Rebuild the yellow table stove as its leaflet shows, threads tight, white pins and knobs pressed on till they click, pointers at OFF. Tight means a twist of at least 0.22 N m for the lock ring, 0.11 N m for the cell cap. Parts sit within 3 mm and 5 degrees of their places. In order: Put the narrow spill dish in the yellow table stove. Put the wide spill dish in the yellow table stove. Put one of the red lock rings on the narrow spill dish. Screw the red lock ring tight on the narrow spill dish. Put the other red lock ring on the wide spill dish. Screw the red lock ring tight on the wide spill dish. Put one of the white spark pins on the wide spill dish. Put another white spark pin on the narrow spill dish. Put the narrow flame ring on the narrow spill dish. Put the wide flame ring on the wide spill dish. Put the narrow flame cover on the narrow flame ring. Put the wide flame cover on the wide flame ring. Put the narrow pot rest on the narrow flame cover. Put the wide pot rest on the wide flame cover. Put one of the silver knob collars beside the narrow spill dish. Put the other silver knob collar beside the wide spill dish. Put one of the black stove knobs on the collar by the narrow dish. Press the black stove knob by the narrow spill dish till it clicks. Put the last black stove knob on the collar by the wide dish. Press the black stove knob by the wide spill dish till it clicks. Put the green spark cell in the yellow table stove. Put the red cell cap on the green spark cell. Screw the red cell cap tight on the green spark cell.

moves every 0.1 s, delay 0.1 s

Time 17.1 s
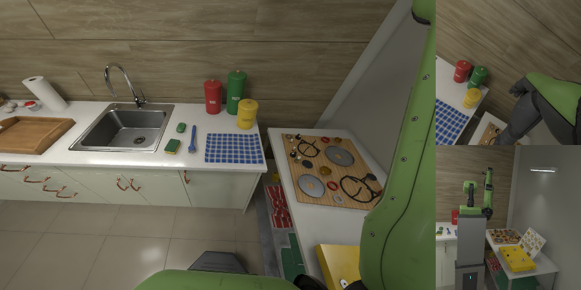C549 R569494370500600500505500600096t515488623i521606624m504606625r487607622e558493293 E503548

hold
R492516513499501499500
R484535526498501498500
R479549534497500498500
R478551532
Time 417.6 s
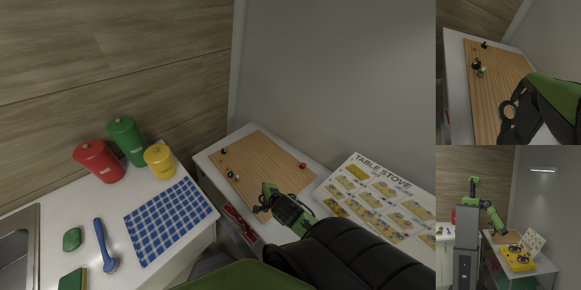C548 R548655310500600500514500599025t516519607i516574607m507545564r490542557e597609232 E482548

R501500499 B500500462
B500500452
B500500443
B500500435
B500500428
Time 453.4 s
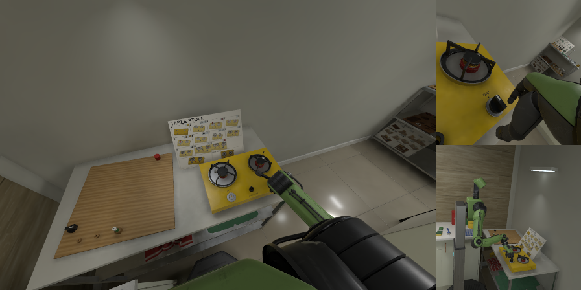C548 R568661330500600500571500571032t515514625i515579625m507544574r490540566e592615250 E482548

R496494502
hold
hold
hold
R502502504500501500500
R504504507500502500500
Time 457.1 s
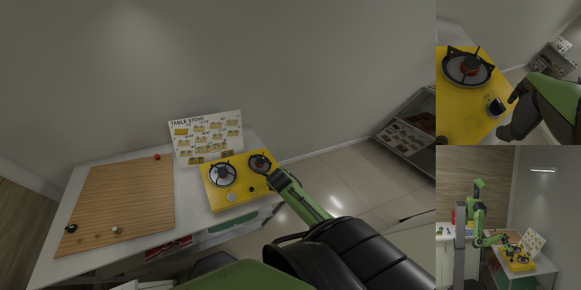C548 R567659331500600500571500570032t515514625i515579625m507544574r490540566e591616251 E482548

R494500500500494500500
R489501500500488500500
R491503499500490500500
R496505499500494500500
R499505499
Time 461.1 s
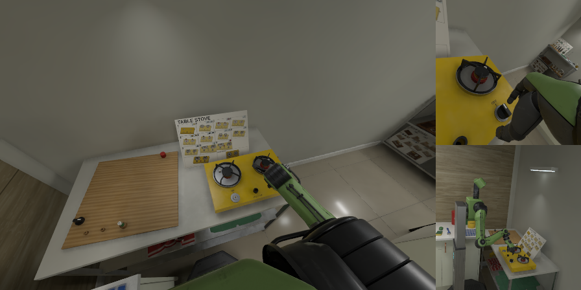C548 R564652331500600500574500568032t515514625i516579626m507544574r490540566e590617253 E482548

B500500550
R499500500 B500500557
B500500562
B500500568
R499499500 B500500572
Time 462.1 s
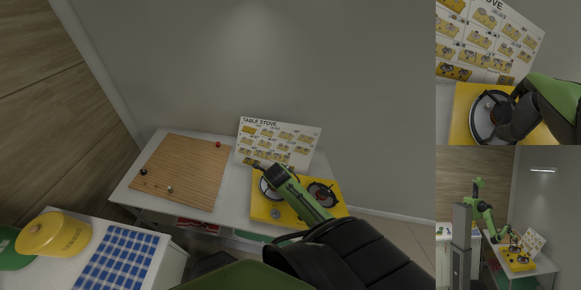C548 R563652331500600500574500568032t515514625i516579626m507544574r490540566e590617252 E482548

R499500500 B500500588
B500500588
B500500588
B500500585
B500500583
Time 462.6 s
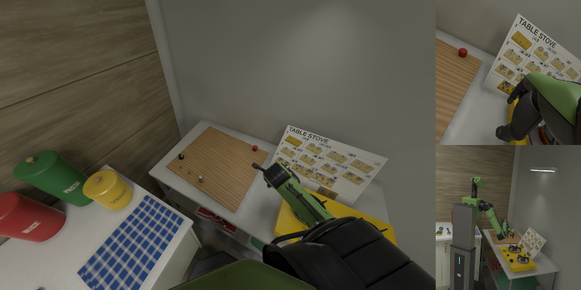C548 R563652331500600500574500568032t515514625i516579626m507544574r490540566e589617254 E482548

R500500500 B500500580
B500500577
B500500573
B500500567
B500500561
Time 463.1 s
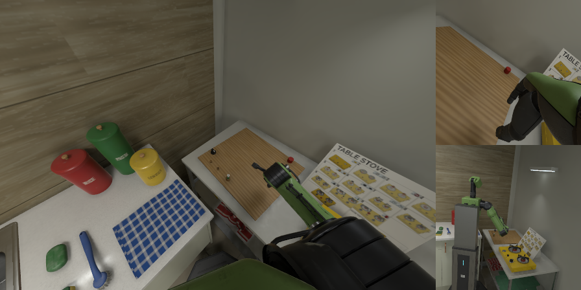C548 R563652331500600500574500568032t515514625i516579626m507544574r490540566e590617252 E482548

R500500499 B500500554
B500500548
B500500541
B500500534
B500500525
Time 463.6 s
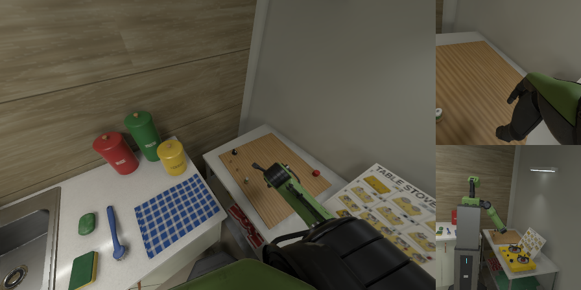C548 R563652331500600500574500568032t515514625i516579626m507544574r490540566e589617253 E482548

R500500499 B500500517
R501500499 B500500510
hold
hold
hold
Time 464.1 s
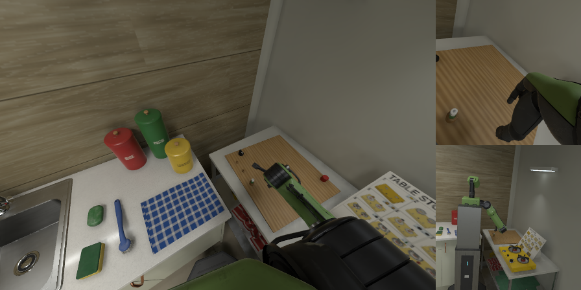C548 R564652331500600500574500568032t515514625i516579626m507544574r490540566e589617254 E482548

R496500510500496500500t500501500
R491500520500492500500
R487500531500489500500
R484500538500488500500
R482500544500486500500
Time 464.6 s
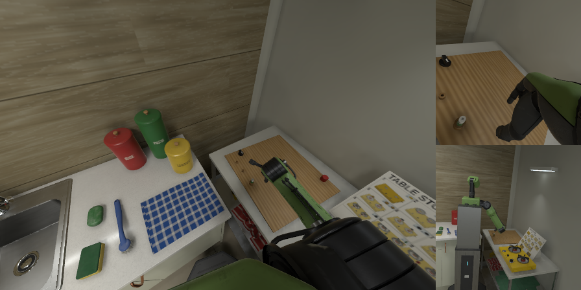C548 R560652340500600500565500576031t515515625i516579626m507544574r490540566e585620259 E482548

R480499548500486500500
R479499550500486500500
R478499551501486500500
R478500551501487500500
R479500550501488500500
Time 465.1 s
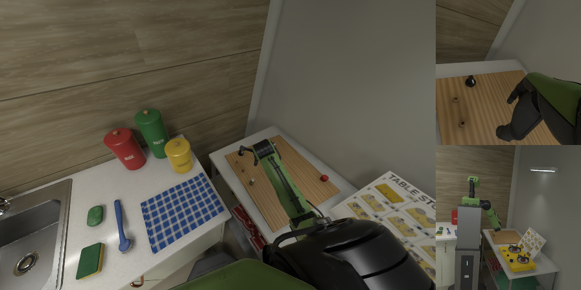C548 R549652365500600499545501589031t515515625i516579626m507544574r490540566e568624275 E482548

R479500551501489500500
R480500550501489500500
R480503548501490500500
R482507544501491500500
R487517533501492500500
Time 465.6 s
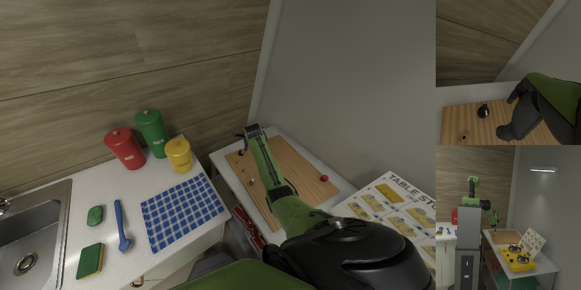C548 R539652388500600499528501596031t515515625i516579626m507544574r490540566e552619294 E482548

R492525522501494500500
R496529510500496500500
R499527503501497500500
R501523499
R501518499
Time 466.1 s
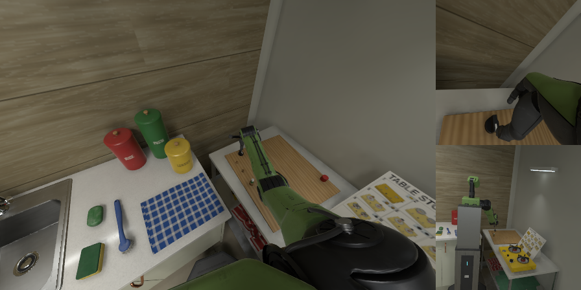C548 R535665398500600500518500598031t515515625i516579626m507544574r490540566e545614302 E482548

R501510500500500500500
hold
hold
hold
R501509499
R501518499500499500500
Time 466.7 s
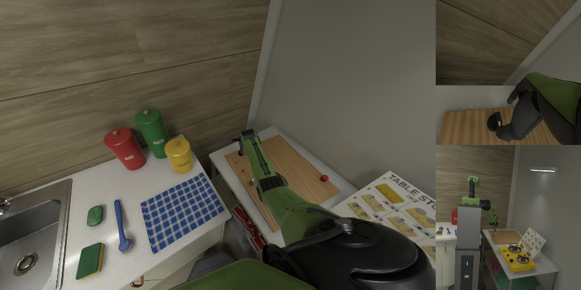C548 R535669398500600500517500599031t515515625i516579626m507544574r490540566e544615302 E482548

R501522499
R500520499501499500500
R500517499501499500500
R500514499500499500500
R500511500500499500500
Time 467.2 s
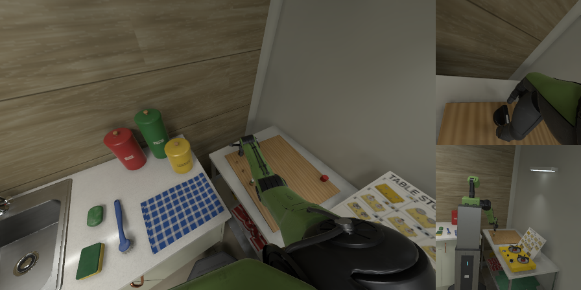C548 R536678398500600500515500599031t515515625i516579626m507544574r490540566e543614302 E482548

R500509500
R500505500
hold
Ri500500499
hold
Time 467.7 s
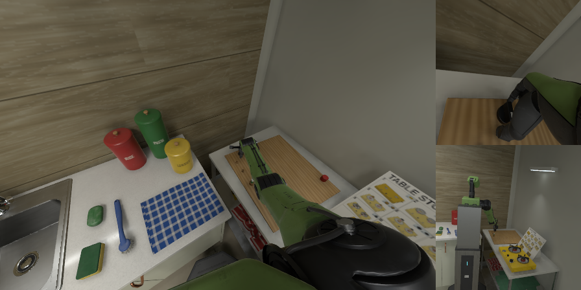C548 R536682398500600500514500599031t515515625i515579626m507544574r490540566e542613303 E482548

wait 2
Rt500505500i500496500
hold
Rt500505500i500496501
Rt500504500i500496501
Rt500504500i500496500
Rt500504500i500494500
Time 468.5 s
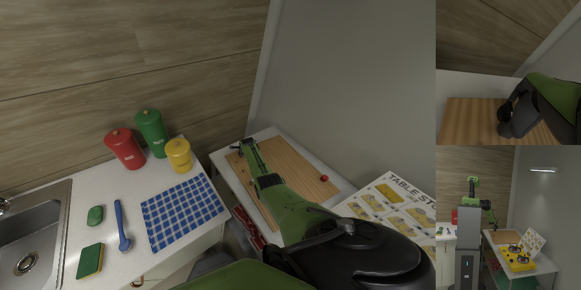C548 R536682398500600500514500599024t515520625i515574626m507544574r490540566e542613303 E482548

Rt500505500i500493500
Rt500505500
Rt500502499i500497499
Rt500506499i500492498m500500499r500500499
Rt500511497i501488496m500500497r500500497
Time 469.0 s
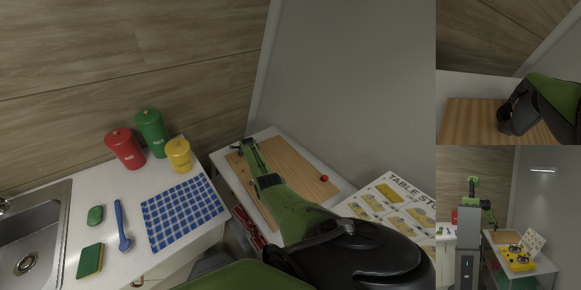C548 R536682398500600500514500599018t515523625i515570626m507544574r490540566e542613303 E482548

Rt501514497i502487497
R500496500t501515497i502487497m500500497r500500497
R500488500t501514497m500500497r500500497
R500479501500501500500m500500497
R500471501500502500500m500500497r500500497
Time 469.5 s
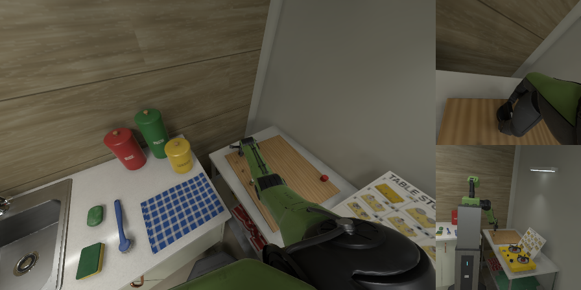C548 R536681398500600500515500599016t515524624i515568625m507544570r490540563e543614303 E482548

R499464500500503500500
R499458499500504500500m500500497r500501497
R499455492500504500500
R499456480500504500500
R498467465500503500500m500501498r500501498
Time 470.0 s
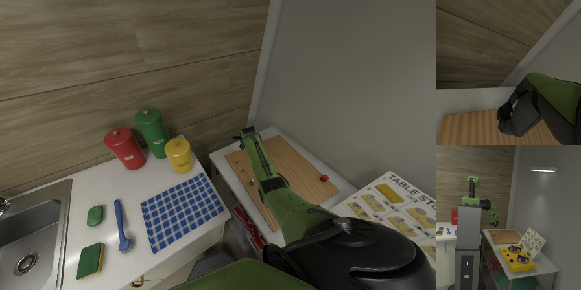C548 R536661397500600500520500598016t515525624i515569625m507544566r490541558e546616300 E482548

R496481453
R496494445
R496499443499499500500m500501499r500501499
R495501443499498500500
R495502443499497500500
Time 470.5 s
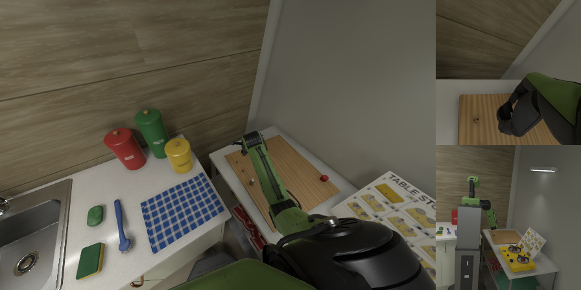C548 R535651374500600501522499597017t515525624i515569625m507545563r490542556e555625283 E482548

R495502443499496500500
R495502443499495500500
R495501443499494500500
R495501443499493500500
R495502444499492500500
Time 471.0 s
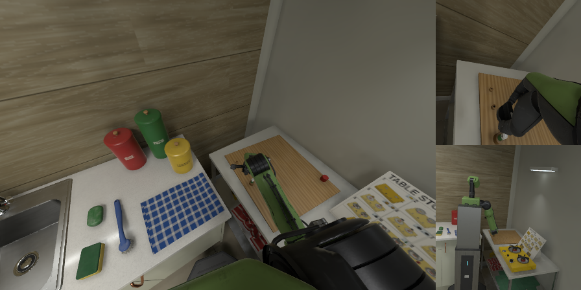C548 R533651347500600501516499599017t515525624i515569625m507546563r490543555e563630259 E482548

R495502446499491500500
R495502453499492500500
R496501463499493501500
R497501476500495501500
R498501489
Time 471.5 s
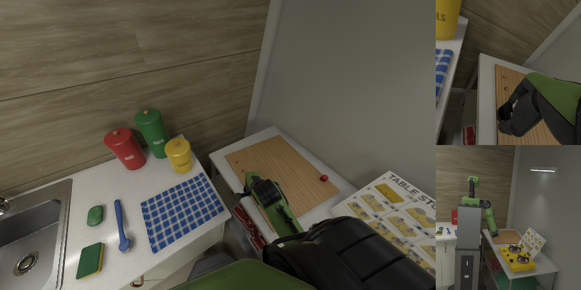C548 R531652320500600500501500600017t515525624i515569625m507546563r490543555e570628237 E482548

R498501497499499500500
hold
R499500500
hold
hold
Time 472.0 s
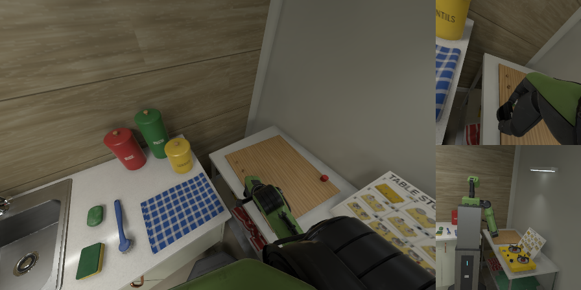C548 R531652316500600500499500600017t515525624i515569625m507546563r490543555e571627233 E482548

R501500500
B500500497
B500500489
B500500479
B500500470
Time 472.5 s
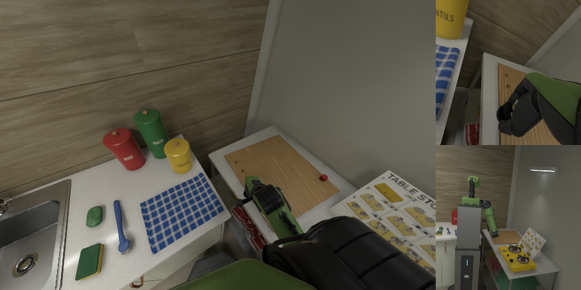C548 R531652316500600500499500600017t515525624i515569625m507546563r490543555e571627233 E482548

B500500462
B500500454
B500500446
R501500499 B500500439
B500500433
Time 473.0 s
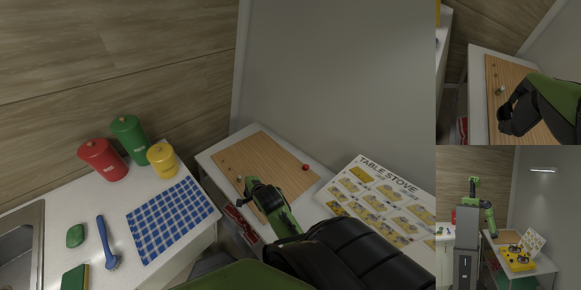C548 R531652316500600500499500600017t515525624i515569625m507546563r490543555e571627233 E482548

R501500500500500500500 B500500428
B500500424
B500500420
B500500417
R500499499 B500500414
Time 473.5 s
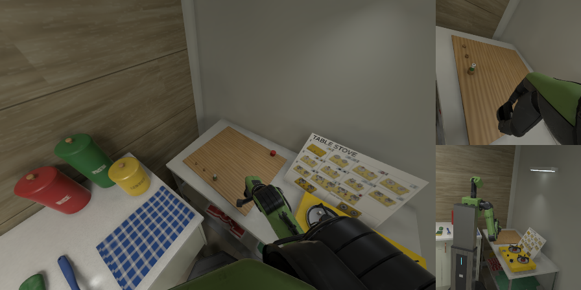C548 R531652316500600500499500600017t515525624i515569625m507546563r490543555e572627231 E482548

B500500413
B500500413
B500500413
B500500414
B500500417
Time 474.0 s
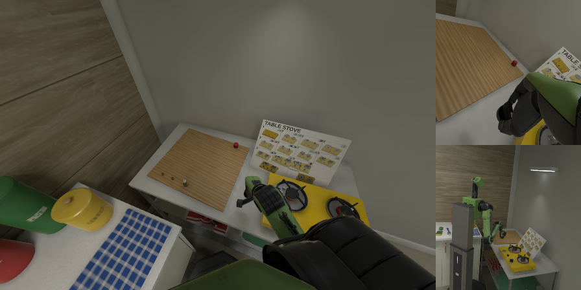C548 R531652316500600500499500600017t515525624i515569625m507546563r490543555e571627233 E482548

B500500420
B500500425
B500500430
B500500436
B500500442
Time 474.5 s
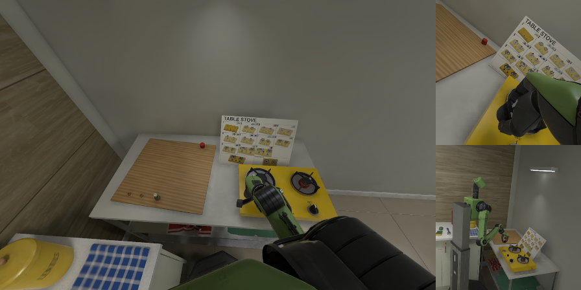C548 R531652316500600500499500600017t515525624i515569625m507546563r490543555e571627233 E482548

B500500448
R500500501 B500500457
R499500501 B500500465
B500500473
B500500481
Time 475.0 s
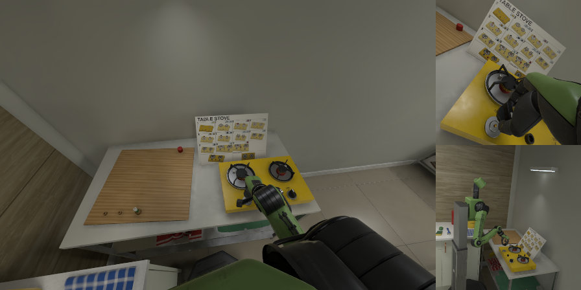C548 R531652316500600500499500600017t515525624i515569625m507546563r490543555e571627234 E482548

B500500490
hold
hold
R499501500 B500500500
R496509501500498500500
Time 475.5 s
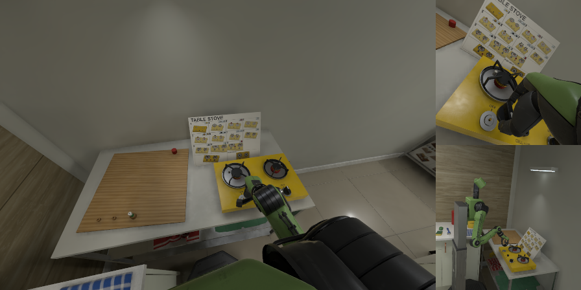C548 R531652316500600500499500600017t515525624i515569625m507546563r490543555e571627234 E482548

R494517502500495500500
R494520502500495500500
R496519501500496500500
R498517500500497500500
R499515499
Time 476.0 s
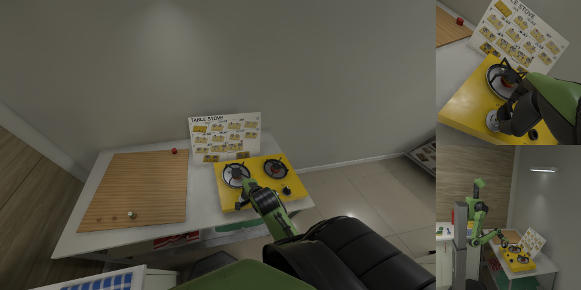C548 R529659317500600500493500600017t515525624i515569625m507546563r490543555e568628231 E482548

R500512499500499500500
R500509500500499500500
hold
hold
R500500500
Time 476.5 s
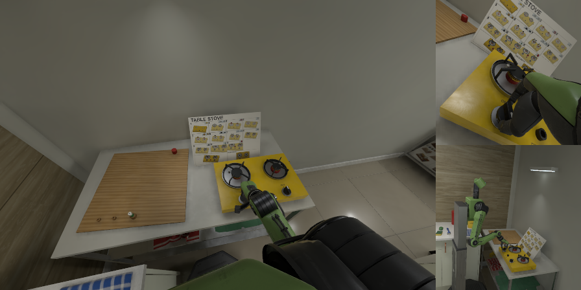C548 R529665317500600500491500600017t515525624i515569625m507546563r490543555e567628229 E482548

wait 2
R500501500
R499502500
R499503500
R500503500501499500500t502514497
R500503500
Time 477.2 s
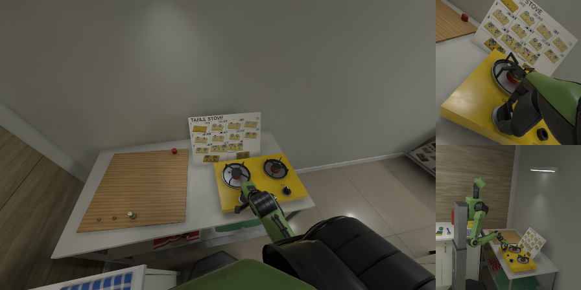C548 R529666317500600500490500600017t515525624i515569625m507546563r490543555e566628229 E482548

R500503500
hold
hold
hold
R500501500t501507499i501493499
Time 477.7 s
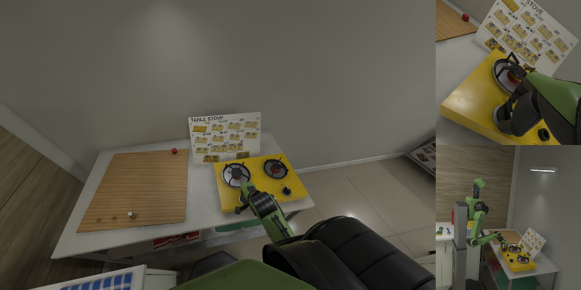C548 R529667317500600500490500599017t515525624i515569625m507546563r490543555e567628228 E482548

Rt501500500i501500500
Rt500498500i500501500
Rt500497500i500503500
Rt500496500i500503500
Rt500493500i500508500m500499503r500499503
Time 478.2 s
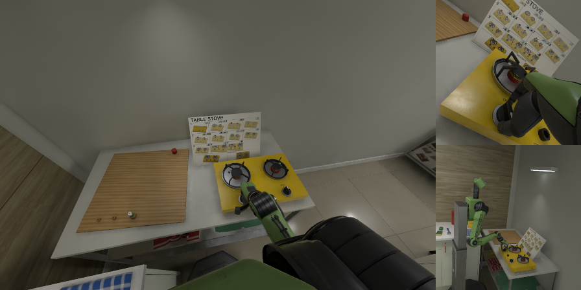C548 R529667317500600500490500599021t515522625i515571626m507546563r490543555e567628228 E482548

Rt500492500i500508500m500499505r500499505
Rt500494500i500506500m500500506r500499506
Rt500497500m500500506r500499506
Rm500500505r500499505
R498500499m499499504r500499504
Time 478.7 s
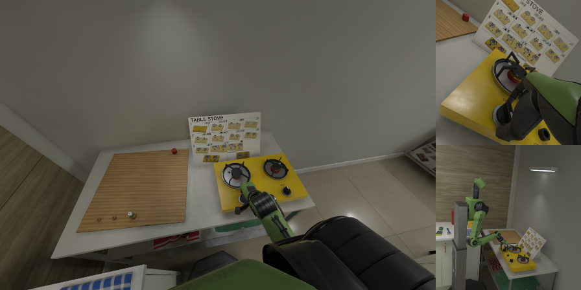C548 R529667317500600500490500599033t515514625i515579626m507545570r490541563e567628228 E482548

R493495495500498500500m499499503
R487490490500496500500
R486491486500495500500
R488496484500495500500
R493499482500495500500
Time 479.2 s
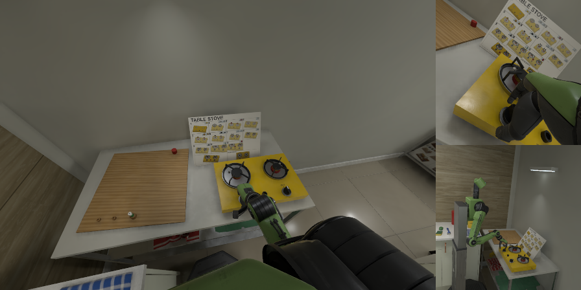C548 R525664313500600500484500599033t515514625i515580626m506544574r490540566e563628225 E482548

R498499482
R504500489
R508500497500502500500
R508500497
R507500494
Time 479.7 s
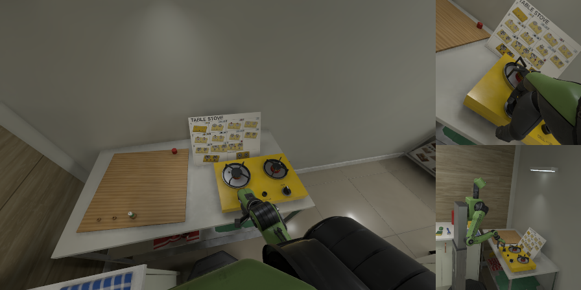C548 R526664308500600500482500598033t515514625i515580626m506544574r490540566e564626219 E482548

R507500492499501500500
R508500493
R509500495500502500500
R510500498500502500500
R510500501500503500500
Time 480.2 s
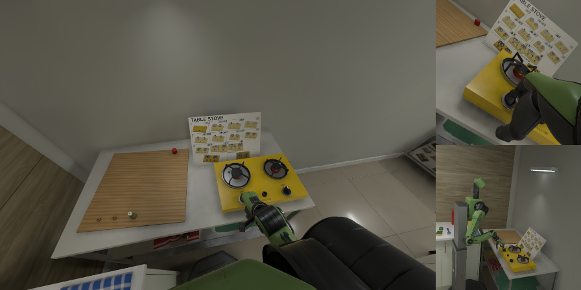C548 R529664304500600500484500599033t515514625i515580626m506544574r490540566e571622217 E482548

R510500503500503500500
R509500506500503500500
R507500508500503500500
R504500510500503500500
R502500510500503500500
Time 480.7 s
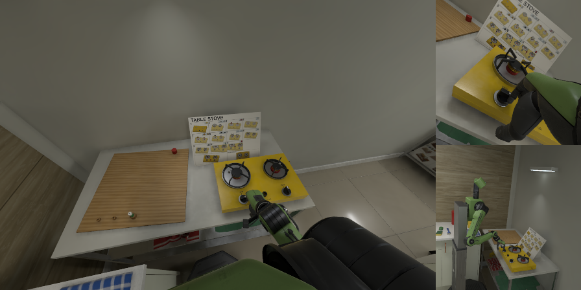C548 R534664307500600500490500599033t515514625i515580626m506544574r490540566e577620220 E482548

R500499511500503500500
R498500511
R497500508
R498500505
R498499503
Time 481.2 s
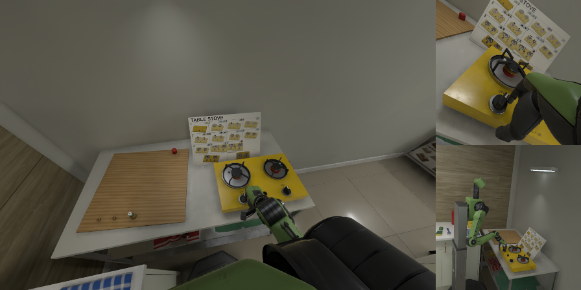C548 R533664311500600500493500600033t515514625i515580626m506544574r490540566e575623224 E482548

R498500502
hold
R499500501
hold
R500500500
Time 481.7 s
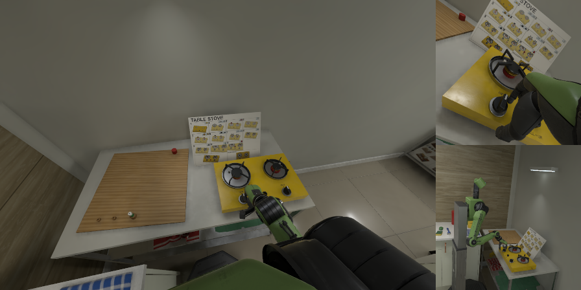C548 R533664312500600500493500600033t515514625i515580626m506544574r490540566e574624225 E482548

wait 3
R499500501
hold
hold
R502499498
R503497497500501500500
